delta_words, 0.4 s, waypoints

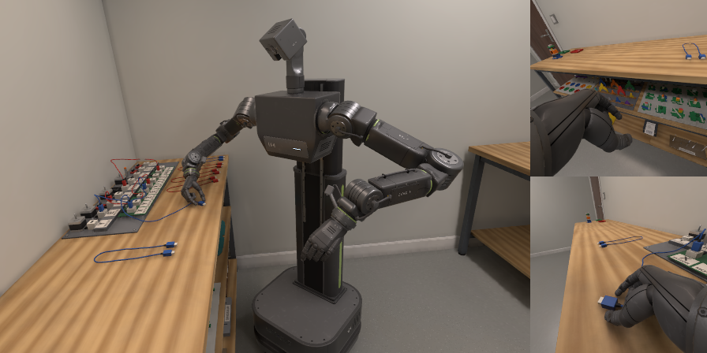R -292 513 1118, 56 72 -42, -60 0 -80, 17, tips 12 19 105, 13 60 106, 5 37 62, -9 34 55, -19 34 49. L 83 476 679, -36 88 32, 66 -1 75, 17, tips 12 -19 104, 13 -60 105, 5 -36 62, -8 -34 56, -18 -33 50. Base. Camera 526, -2 36 93, 100 6 0

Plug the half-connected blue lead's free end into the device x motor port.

R right 2 down 1 near 2 close 3t501504499i500497500m500500500r500500500l501500501 L right 0 open 1t500500501i500500500m500500500r500500500l500500500 B500500500
